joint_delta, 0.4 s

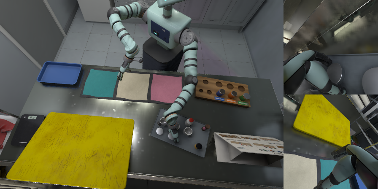R joints 118 28 -90 83 -130 86 -120, 557 63 194, 0 0 -100, 100 0 0, 81, tips 13 -10 103, 18 89 104, 3 90 105. L joints 59 55 -33 46 57 -90 98, 617 571 16, 0 1 -100, -32 -95 -1, 68, tips 13 1 104, 18 -80 105, 4 -80 105. Torso joints 226. Base. Camera 906 530 1055, -33 -29 -90, -68 73 1

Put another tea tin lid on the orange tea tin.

R500499500499500500499500 L502498499494498505496490t500494500i500505500m500505500 B500500500
